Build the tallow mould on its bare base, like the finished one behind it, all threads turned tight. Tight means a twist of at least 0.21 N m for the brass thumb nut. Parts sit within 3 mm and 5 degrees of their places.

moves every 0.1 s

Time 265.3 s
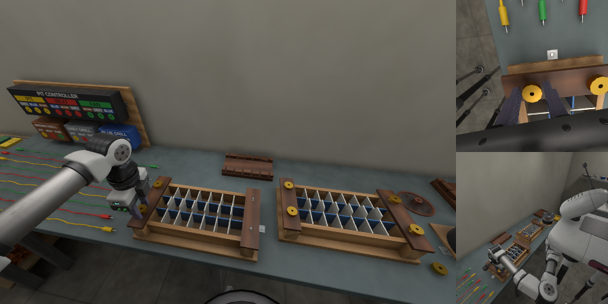C539 R435616326500600499496501600037e415562238

R500500500501442500500e504483496
R500500500500443500500
R500500500500443500500
R500500500500443500500
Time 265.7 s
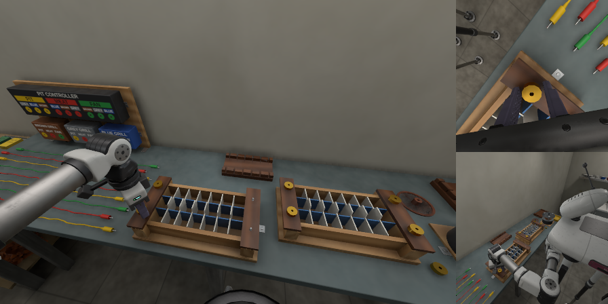C539 R435616326500600500424500565037e416555238

R500500499501443500500
R500500500501442500500e505486499
R500500500500442500500e501497500
R500499501500443500500e500499501
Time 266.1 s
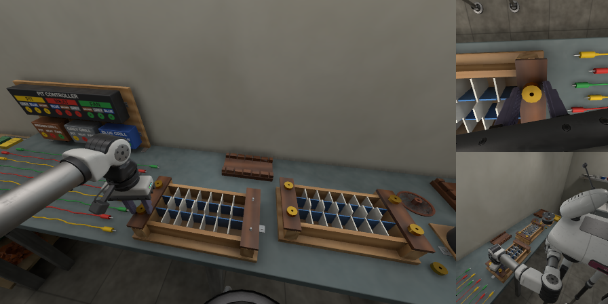C539 R435616326500600500400500498037e418551237

R500500500500443500500e499502500
R500500500500443501500e499502500
R500500500500443501500
R500500500500443500500e500501501
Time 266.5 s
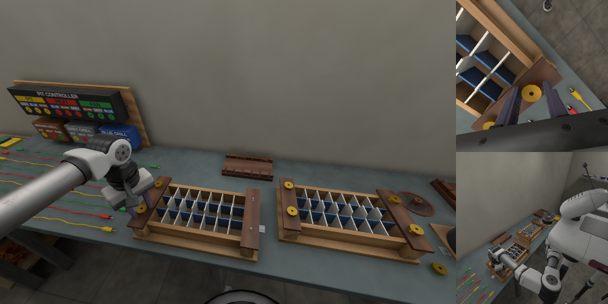C539 R435616326500600500441500419037e418550238

R500500500500442500500e499502499
R500500500501442500500e500501499
R500500500500443501500e500500501
R500500500500443500500e501498500
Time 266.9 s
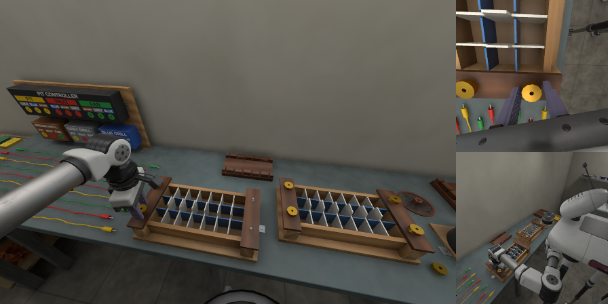C539 R435616326500600500520500402037e418551237

R500500500500443500500
R500500500500446500500e503491500
R501500500500466500500
R500500500500487500500
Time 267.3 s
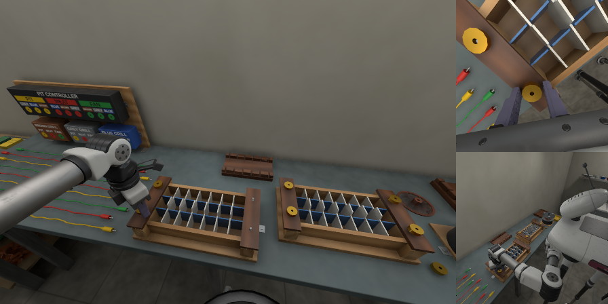C539 R435616326500600500578500437037e419548238

hold
hold
R500500500500500500463
hold
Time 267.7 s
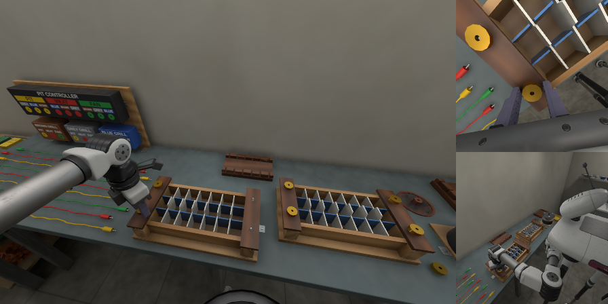C539 R435616326500600500579500439034e419548238

hold
hold
R500500500500504500500
R500500500500523500500e496511500
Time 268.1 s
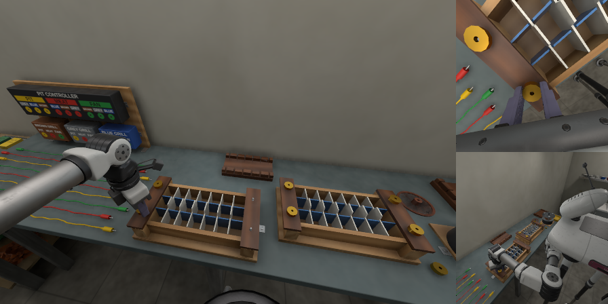C539 R435616326500600500578500438027e419548238

R500500500500544500500
R500500500500554500500
R500500500500557500500
R500500500500557500500
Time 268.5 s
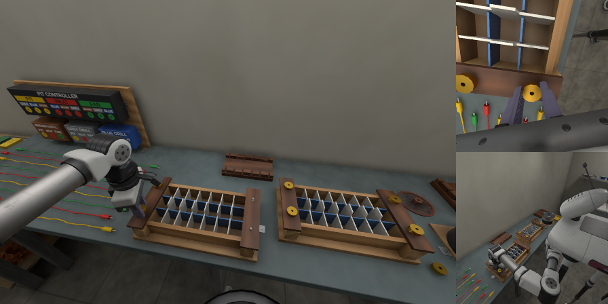C539 R435616326500600500509500400027e417555237

R500500500500557500500
R500500500499557500500
R500500500499557500500e496517503
R500500500499557500500
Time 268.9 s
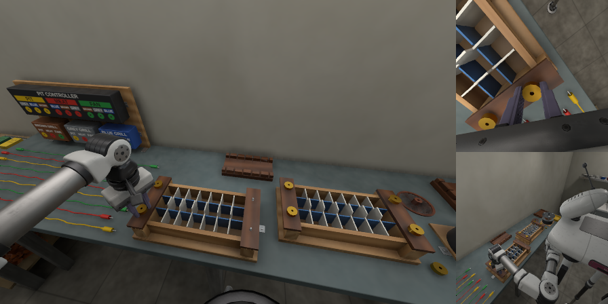C539 R435616326500600500442500419027e415561238

R500500500499558500500
R500500500499558500500
R500500500499557500500
R500500500499557500500
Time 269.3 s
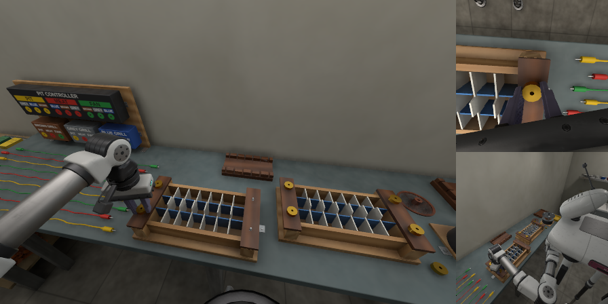C539 R435615326500600500401500487027e414567239

R500500500499557500500
R500500500499557500500
R500500500499557500500e500500502
R500500500499557500500e500495499
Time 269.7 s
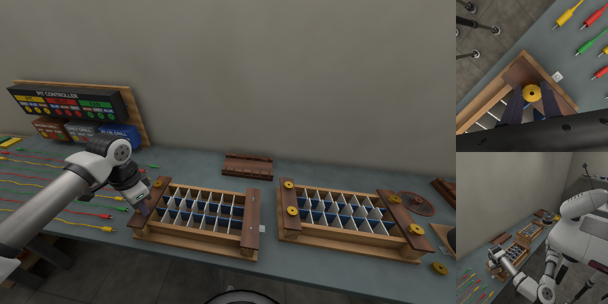C539 R435615326500600500430500571027e413570239

R500500500499558500500
R499500500499558500500
R499500500499557500500
R499500500499557500500e501492499
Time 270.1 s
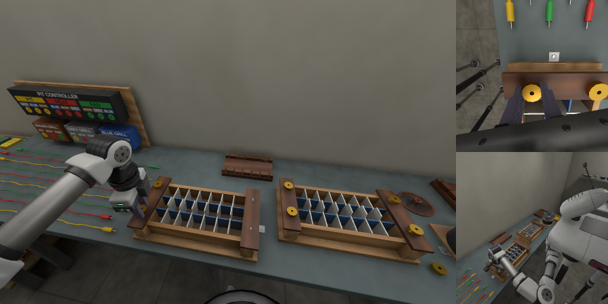C539 R435616326500600500505500600027e413572239

R499500500499557500500e501490498
R499500500499557500500
R499500500499557500500
R499500500499557500500e499504501
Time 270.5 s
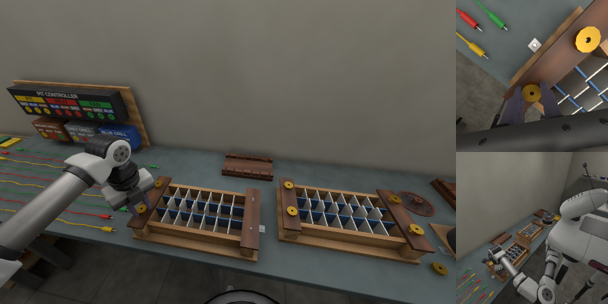C539 R435616325500600500569500572027e413571239

R499500500499557500500e501490500
R499500500499557500500
R499500500499554500500
R500500500500535500500
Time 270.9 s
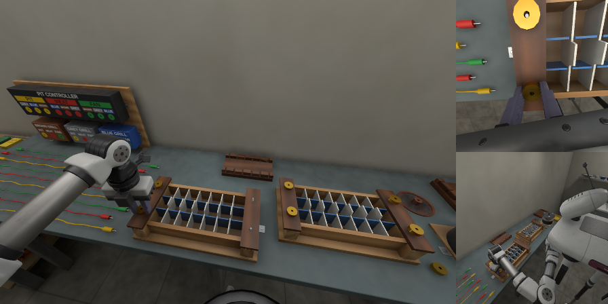C539 R435616325500600500600500493027e413571239

hold
R500500500500502500500
hold
R500500500500500500510
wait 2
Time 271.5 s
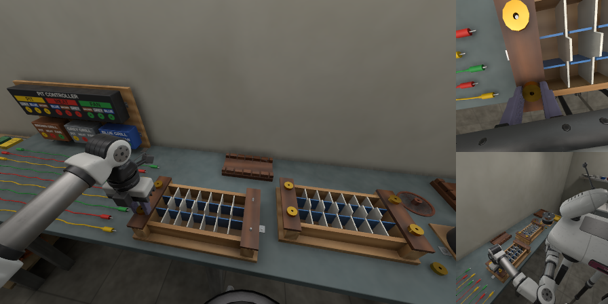C539 R435616325500600500599500488027e413572239

hold
hold
hold
R500500500500496500500
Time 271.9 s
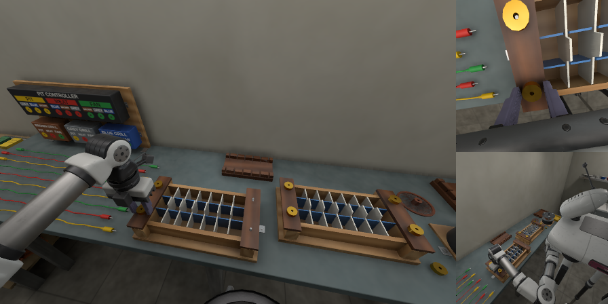C539 R435616325500600500599500489037e413572239

R500500500500477501500
R500500500500456501500
R500500500500444500500
R500500500500442500500e502486498
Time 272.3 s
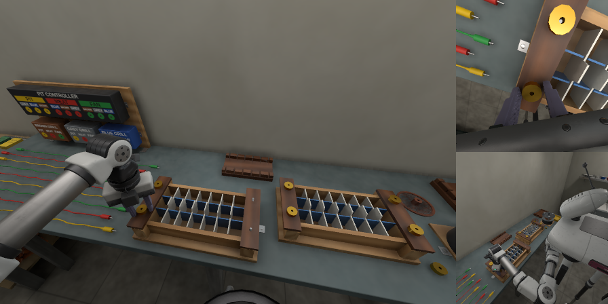C539 R435616325500600500587500549037e414569239

R499500500500442500500
R500500500501442500500
R500500500501441500500
R500500500500441500500
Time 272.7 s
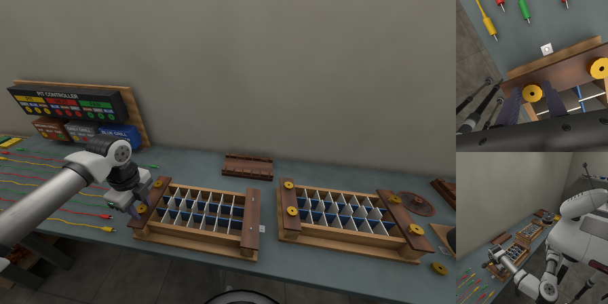C539 R435616325500600500532500595037e415563238

R500500500500441500500
R500500500500442500500
R500499500501442500500
R499500500500442500500
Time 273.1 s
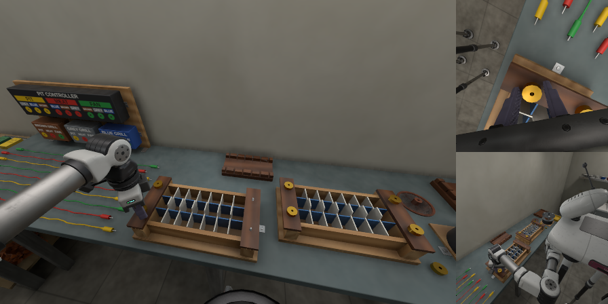C539 R435616326500600500442500582037e416557238

R500500500500442500500
R500500500500442501500
R500500500500441501500e502493499
R500500500501441500500e501498499
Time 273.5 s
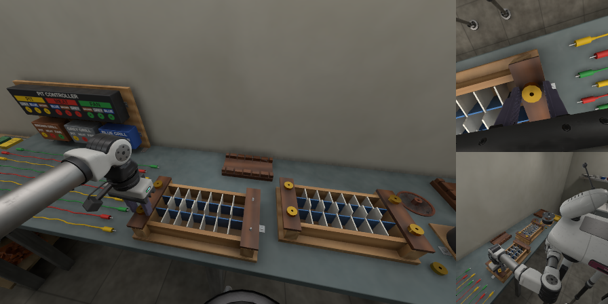C539 R435616326500600499401500511037e418551238

R500500500501442500500e501498499
R500500500500442500500e499502500
R501499500500442500500
R500500501500442500500e500500501
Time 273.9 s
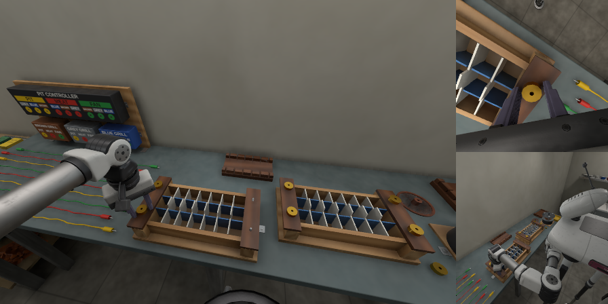C539 R435616326500600500425500434037e418551238

R500500500500442501500e499503500
R500500500500442501500
R500500500500442500500e500500500
R500500500501441500500e500501499
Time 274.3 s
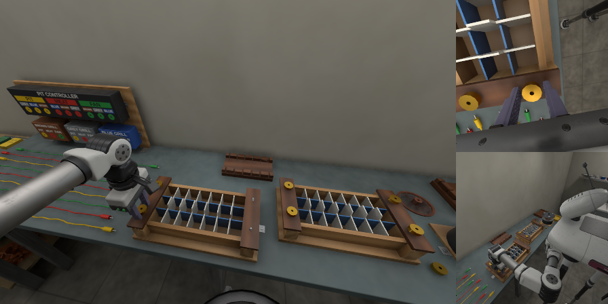C539 R435616326500600500488500401037e418550238

R500500500501441500500e498506499
R500500500500445501500e498505500
R500500500500465500500
hold
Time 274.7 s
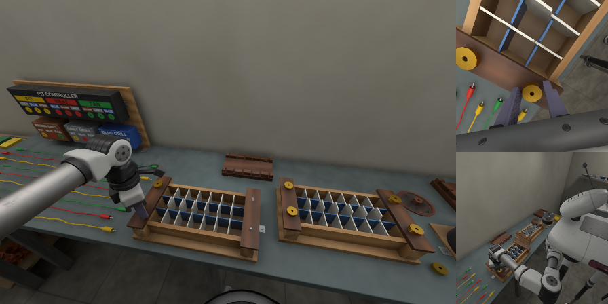C539 R435616326500600500557500418037e417552237

R500500500500498500500
hold
hold
R500500500500500500463
hold
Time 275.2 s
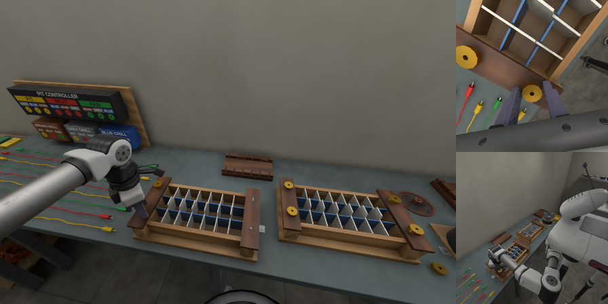C539 R435616326500600500558500418036e418552238

hold
hold
R500500500500504500500
R500500500500523500500
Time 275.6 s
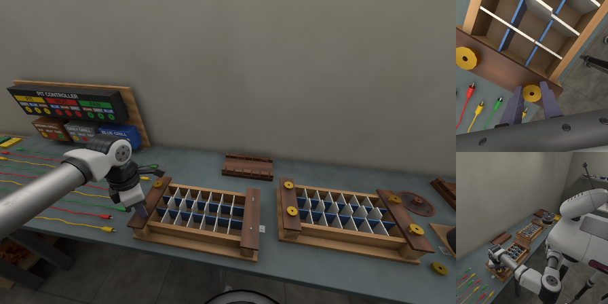C539 R435616326500600500553500415027e417552237

R500500500500545500500
R500500500499556500500
R500500500499558500500
R500500500499558500500
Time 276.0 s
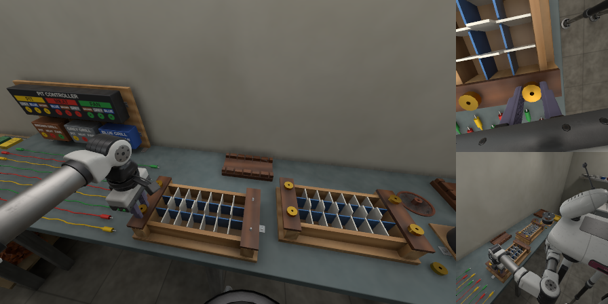C539 R435616326500600500488500401027e416557238

R500500500499558500500e496517503
R500500500499559500500
R500500500499559500500
R500500500499558500500
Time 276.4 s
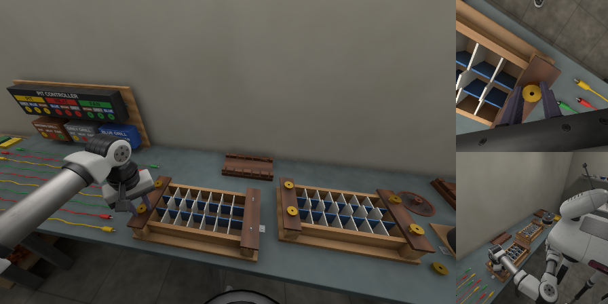C539 R435616326500600501413500451027e414564238

R500500500499558500500
R500500500499559500500
R500500500499559500500
R500500500499558500500
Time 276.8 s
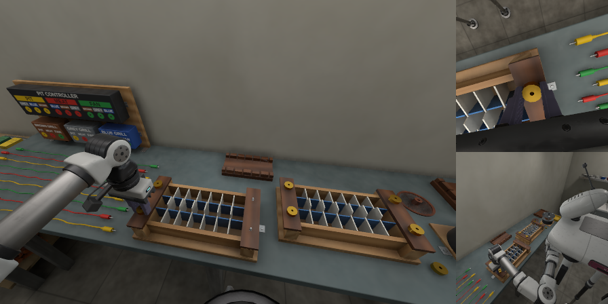C539 R435616326500600500405500532027e414569239

R500500500499558500500
R500500500499558500500e500496500
R500500500500559500500
R500500500500559500500
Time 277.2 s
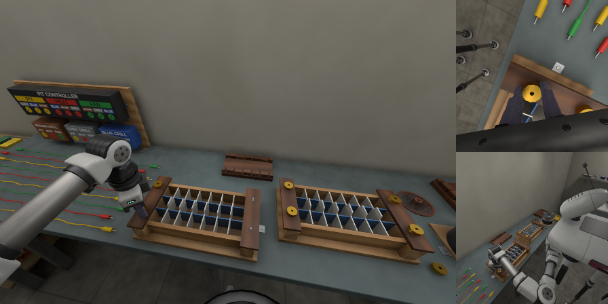C539 R435616326500600500451500587027e413570239

R500500500499558500500
R500500500500558500500e501494501
R500500500500558500500e501489497
R499500500500559500500
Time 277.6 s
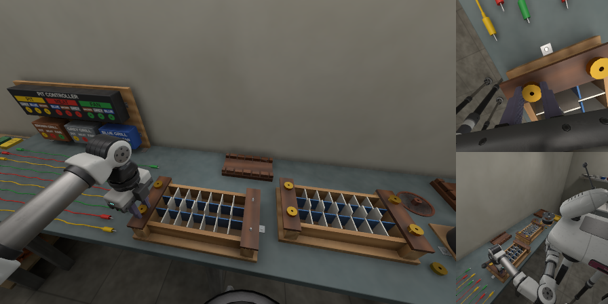C539 R435616326500600500532500595027e413570239

R500500500500559500500
R500500500500558500500
R500500500500558500500
R500500500500558500500
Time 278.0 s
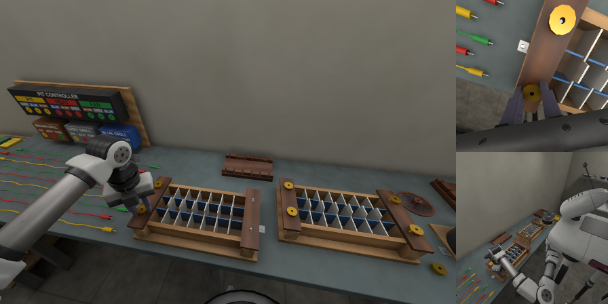C539 R435616325500600500595500530027e413574240

R500500500499555500500
R500500500500536500500
hold
hold
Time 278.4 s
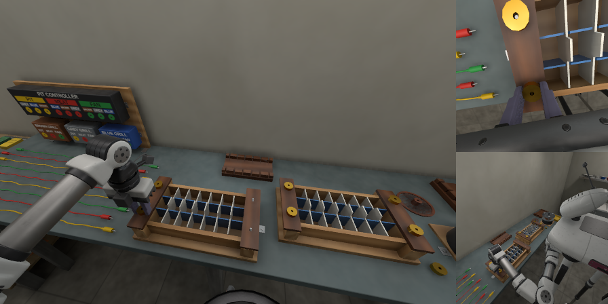C539 R435617325500600500599500488027e413576240

R500500500500500500500
R500500500500500500510
hold
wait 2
R500500500500496500500
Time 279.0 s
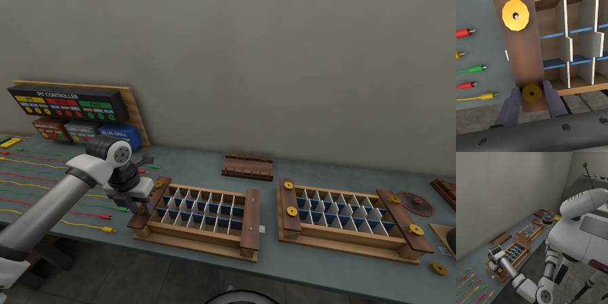C539 R435617325500600500599500488037e413576240

R500500500500478500500e501491499
R500500500500459500500e503473495
R500499500500449501500
R500499500500446501500
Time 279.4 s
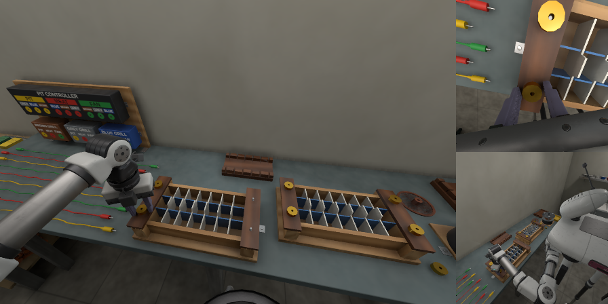C539 R435616326500600500593500536037e414568239

R500501500500446500500
R499501500501446500500
R500499500501446500500
R500499500500446500500
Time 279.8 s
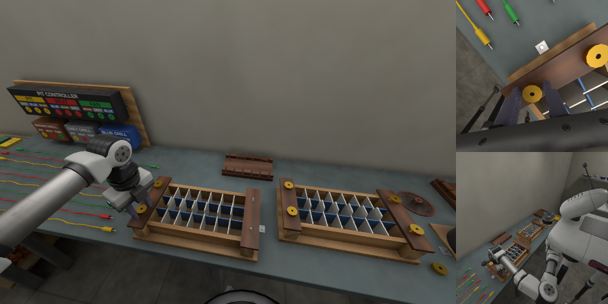C539 R435616326500600500541500591037e415563238

R500500500500446500500
R500501500500446500500
R500500500501446500500e502493499
R500500500501446500500
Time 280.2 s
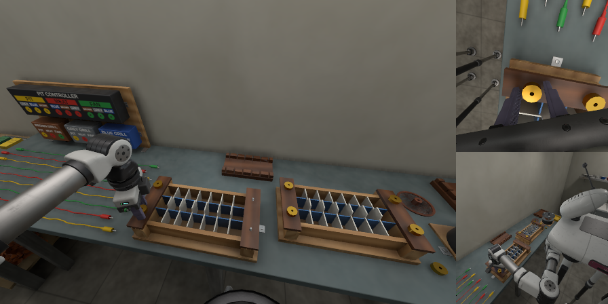C539 R435616326500600499475500597037e416558238

R500500500501446500500
R500500500500446500500
R500499500500446500500
R500499500500446500500
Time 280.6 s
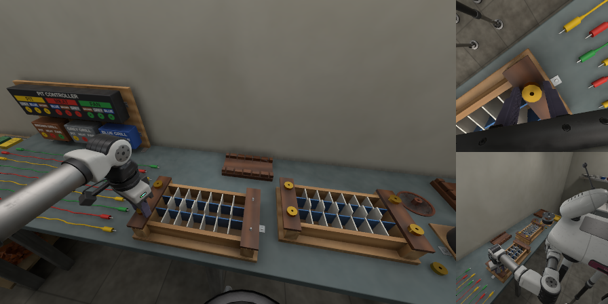C539 R435616326500600500410500543037e417553238

R500500499500446500500e504489499
R500500500500446500500e502494500
R500500500500446500500e498506501
R500500501501446501500e498505500
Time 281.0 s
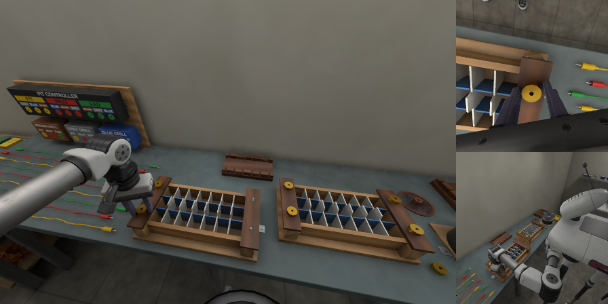C539 R435616326500600499405500467037e418550238

R500501500501446501500e500501500
R500500500500446500500e499503500
R500500500500446500500
R500500500500449500500e503492500
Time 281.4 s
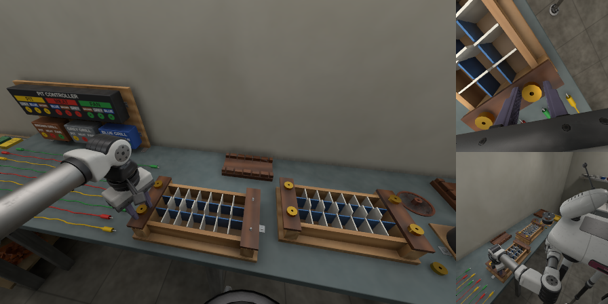C539 R435616326500600500455500411037e418551238

R500500500500467500500
R500500500
hold
hold
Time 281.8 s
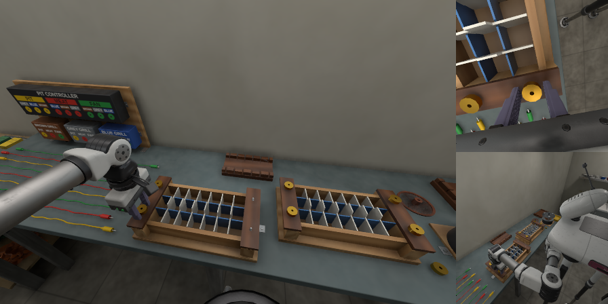C539 R435616326500600500483500401037e419549238

R500500500500500500463
hold
R500500500
hold
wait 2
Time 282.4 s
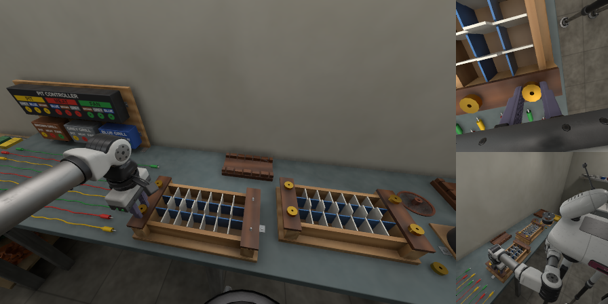C539 R435616326500600500483500401027e419549238

R500500500500512500500
R500500500500532500500
R500500500500548500500
R500500500500553500500
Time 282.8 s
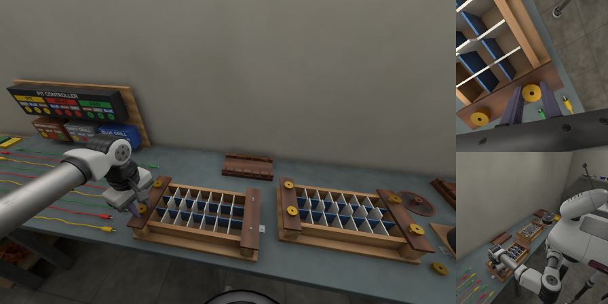C539 R435616326500600500455500411027e417552238

R500500499500554500500
R500500499500554500500
R500500499500554500500
R500500499499553500500
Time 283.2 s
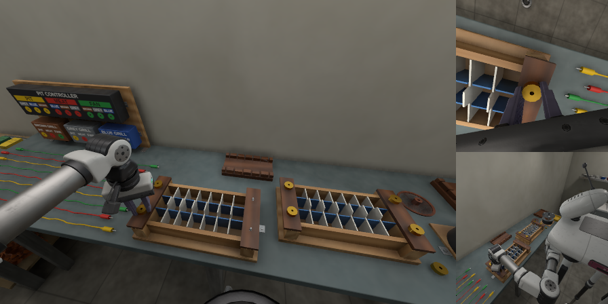C539 R435616326500600500403500477027e416558238

R500500499499553500500
R500500499499554500500
R500500499499554500500
R500500499499554500500
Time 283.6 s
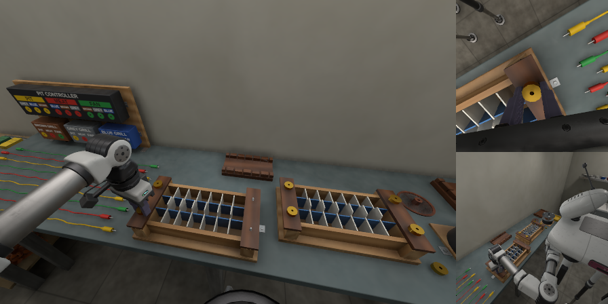C539 R435616326500600500409500542027e414564238

R500500499499554500500
R500500499499554500500
R499500499499554500500
R499500499499554500500
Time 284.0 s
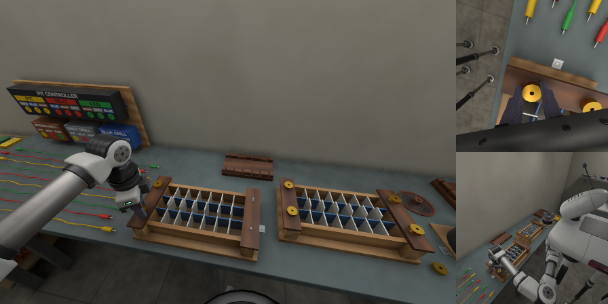C539 R435616326500600500474500597027e414569239

R499500500499554500500
R499500500499553500500e499504501
R499500500499546500500e501490500
R499500500499534501500
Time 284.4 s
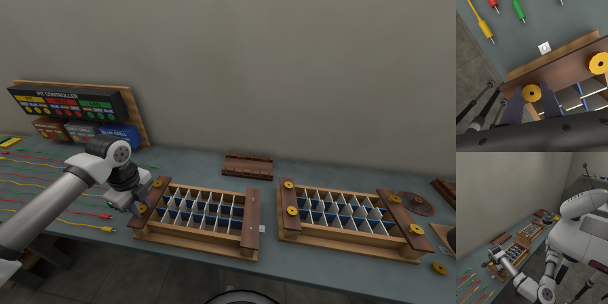C539 R435616326501600500545499589027e413570239

R499500500499524501500
R499500500499521500500
R499500500500521500500
R499500500500521500500
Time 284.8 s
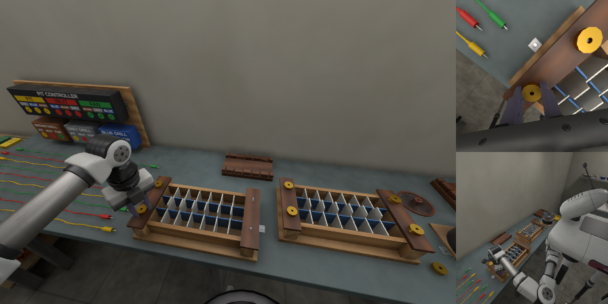C539 R435616325501600500571500570027e413570239

R499500500500517501500
hold
R500500500500504500500
hold
hold
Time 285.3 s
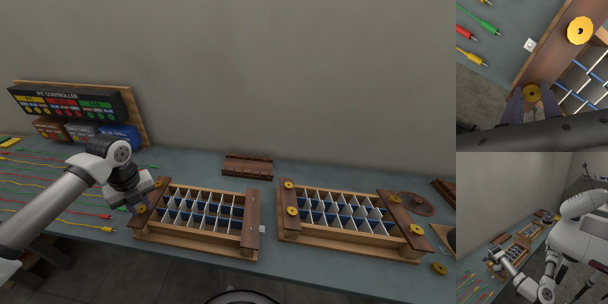C539 R435616325500600500580500560027e413571239

R500500500500502500517
hold
hold
hold
hold
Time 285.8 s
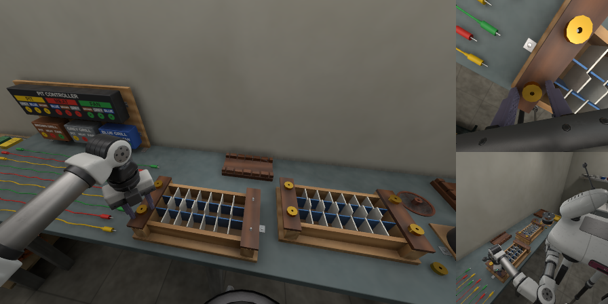C539 R435616325500600500581500559044e413571239

R500500500
hold
hold
R500489500
R501479501e503477500
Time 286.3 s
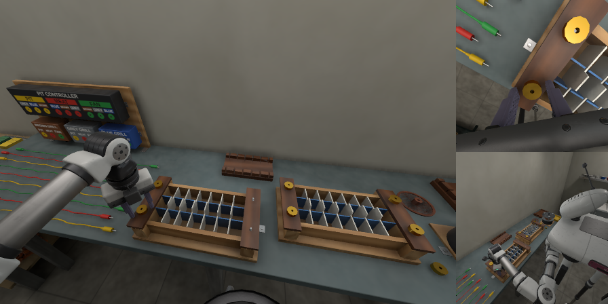C539 R435613325500600500581500559044e413570239

R510474504500497500500e505465505
R522476509500494500500e505468513
R537485515500490500500
R547495520500487500500
